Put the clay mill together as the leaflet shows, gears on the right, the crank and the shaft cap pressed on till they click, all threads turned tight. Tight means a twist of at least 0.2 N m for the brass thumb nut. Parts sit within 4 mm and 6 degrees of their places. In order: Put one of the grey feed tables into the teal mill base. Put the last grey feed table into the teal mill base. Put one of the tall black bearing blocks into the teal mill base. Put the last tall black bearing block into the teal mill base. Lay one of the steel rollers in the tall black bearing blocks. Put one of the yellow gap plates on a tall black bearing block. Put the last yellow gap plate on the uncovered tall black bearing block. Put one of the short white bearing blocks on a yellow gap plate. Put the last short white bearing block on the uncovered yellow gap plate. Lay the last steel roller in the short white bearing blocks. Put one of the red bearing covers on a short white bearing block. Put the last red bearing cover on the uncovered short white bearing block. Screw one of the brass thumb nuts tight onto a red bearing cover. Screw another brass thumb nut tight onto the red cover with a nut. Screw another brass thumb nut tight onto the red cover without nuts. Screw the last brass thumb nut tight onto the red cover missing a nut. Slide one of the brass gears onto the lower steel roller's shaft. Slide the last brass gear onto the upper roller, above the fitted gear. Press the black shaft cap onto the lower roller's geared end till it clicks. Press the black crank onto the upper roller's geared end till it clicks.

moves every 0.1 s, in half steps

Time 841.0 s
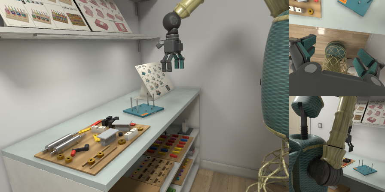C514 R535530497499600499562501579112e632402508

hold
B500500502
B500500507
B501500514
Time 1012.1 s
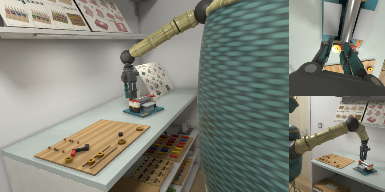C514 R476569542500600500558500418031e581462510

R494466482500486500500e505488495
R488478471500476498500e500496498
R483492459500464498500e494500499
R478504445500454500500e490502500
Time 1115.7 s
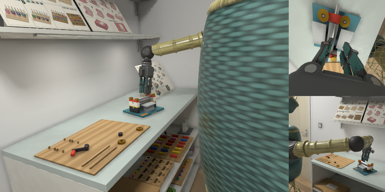C514 R498565543486598488568500427031e621491523

R483502391479460518500e518528504
R486508392478460515500e511532505
R489510391476460513500e499534506
R487514390474460512504e492536506
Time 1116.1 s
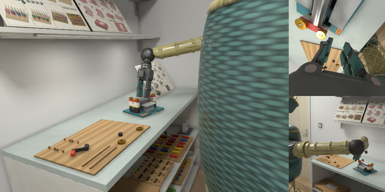C514 R495566520482593469587500450034e623497523

R485516390473460510500e478534507
R484520392473460508503e471538508
R484524392473458508500e461540507
R488524394474460506504e451544507
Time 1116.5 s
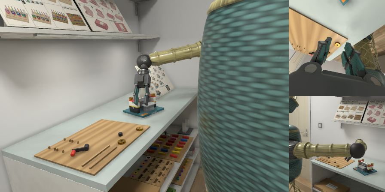C514 R492571497488585448598500478041e617504525

R487526396475462502500e447546506
R486526402475464500500
R487528415477468501500
R491526434484476500500
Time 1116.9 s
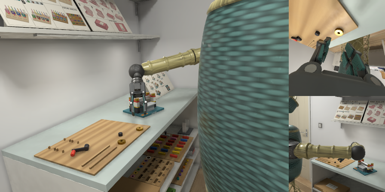C514 R489576476503574433600500504045e605513526

R497532460490486500500e471530499
R498534481496494499503e484528500
R499522496498498500500
hold
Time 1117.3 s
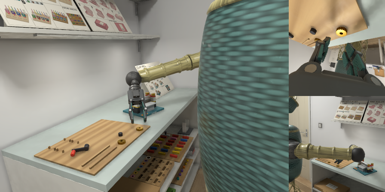C514 R489582471508571430599500511048e600518526

hold
hold
hold
hold
R502516500
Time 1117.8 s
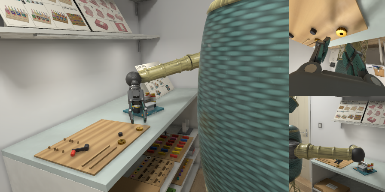C514 R489582471508571430599500511048e600518526

R504532501
R502538500
R500532500
R499522498
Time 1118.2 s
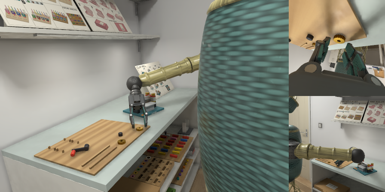C514 R489589471508571430599500511048e600520526

R499510498e498512500
hold
hold
hold
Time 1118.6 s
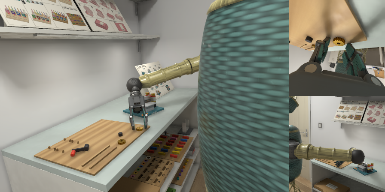C514 R489591471508571430599500511048e600522526

R500500498500500500460
R500500498500500500460
R500500500500500500460
R498502500500500500469
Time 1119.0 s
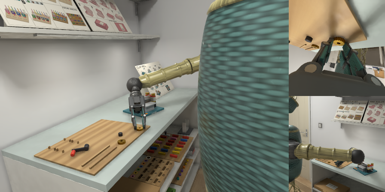C514 R489591471508571430599500511030e600522526

hold
hold
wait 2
R501484502502498500500
R506466510504494501500
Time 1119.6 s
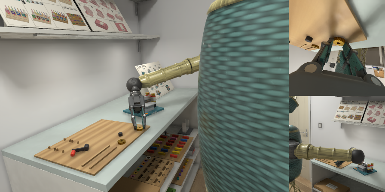C514 R489590471508571430599500512030e600521526

R512464526512484503500
R523476542518474504500e500472500
R531482561525464506500e506466499
R538482575531456509500e508458500
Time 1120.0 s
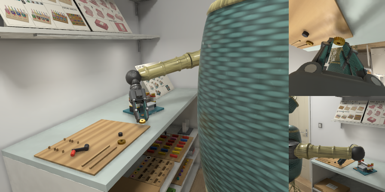C514 R494584480517579441596501529030e601514526

R542476584534448514500e521452499
R544474591535444518500e531456499
R548478593536444523500e552466498
R547472597533442526500e566470497
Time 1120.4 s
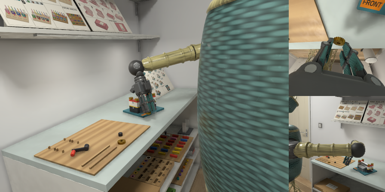C514 R503579499522593471577502564030e608505525

R547476595530442530500e581484495
R543472594527442533500e601488491
R545474595523442534500e610500487
R545474595518444537500e622512481
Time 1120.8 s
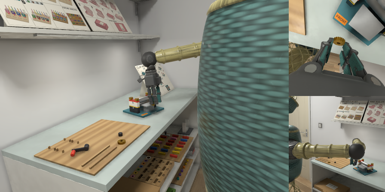C514 R513574519506600496543501590030e628503524

R542476594513444540500e625520476
R540480592509444539500e618530472
R533486594505444540500
R529494595501444541500
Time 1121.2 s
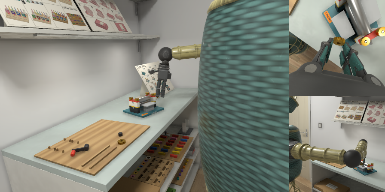C514 R522570539478598499502502600030e652508518

R523500594497446540500
R518506590495450538500
R510514589492452535500e500540502
R506518590488452534500
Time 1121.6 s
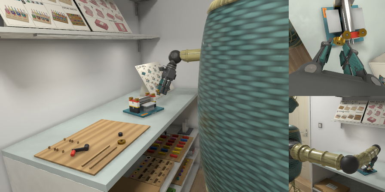C514 R526571559456588481464501593030e658515516

R501522584484454531500
R496524577485458527500
R492526560487466520500
R485526538490474514500
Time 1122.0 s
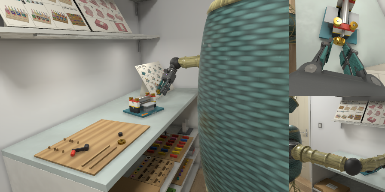C514 R526576576449574457437501577030e645523521

R479526511494482509500
R474528490
R477520482
hold
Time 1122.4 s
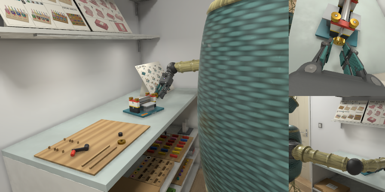C514 R522582576449571450431501572030e637527522

R497500495
Re500508500
hold
R500498498500500502500
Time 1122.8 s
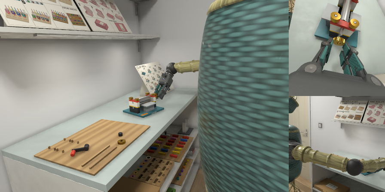C514 R521582575450571451431501572030e637528522

hold
hold
hold
R498514500
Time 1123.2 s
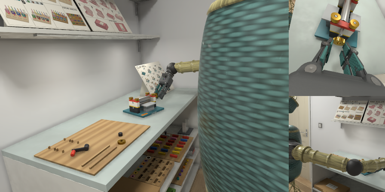C514 R521582575449570451431500572030e637528522

R497530497
R495536495500500498500
R493532494
R490518491
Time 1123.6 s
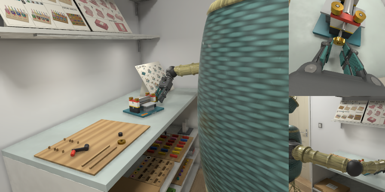C514 R521589575450571451431501572030e636530522

R490506489
R492500492
hold
hold
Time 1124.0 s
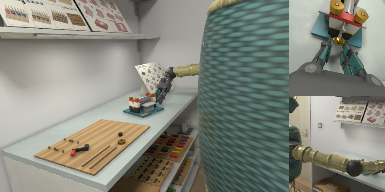C514 R519590573450571451431501572030e636530523

hold
R497498493
R494500490
R491500488
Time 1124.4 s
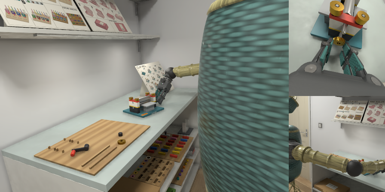C514 R518590572450571451431501572030e636530523

R488498489
R492498492
hold
hold
hold
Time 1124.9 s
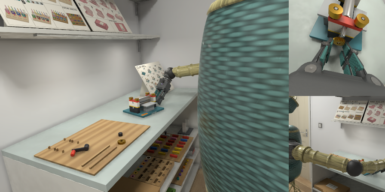C514 R517590571450571451431501572030e635530523

hold
R494498492
R489498487
R485498484e498508500
R487498487
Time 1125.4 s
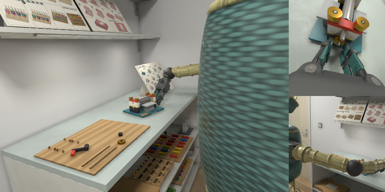C514 R515590569450571451431501572030e635530523

R494500492
hold
R497498497
hold
R497500497500500500512
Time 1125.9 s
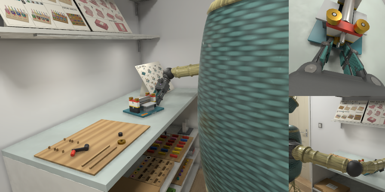C514 R514590568450571451431501572030e635531523

hold
R499498498
hold
R500496500
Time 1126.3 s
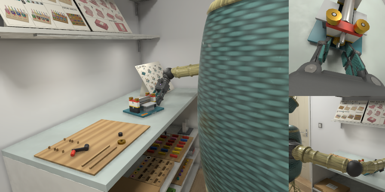C514 R514590568450571451431501572042e635531523

R512492511
R524480522
R526446522
R516414512
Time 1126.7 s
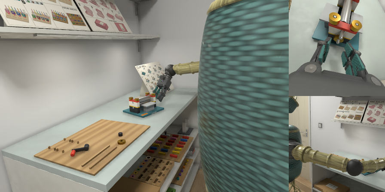C514 R519582573449571451431501572042e637528522

R504392499502498499500e510460500
R495394485503496497500e506466499
R486420462508492492500
R478452437516488485500
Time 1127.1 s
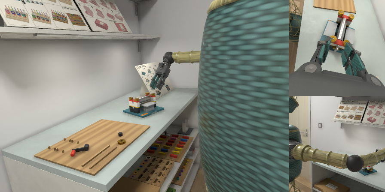C514 R517563567454575452428500570042e638520523

R471484415521484480500
R469502406523482479500
R467514404525480479500e481478504
R465514403525480479500e474480504
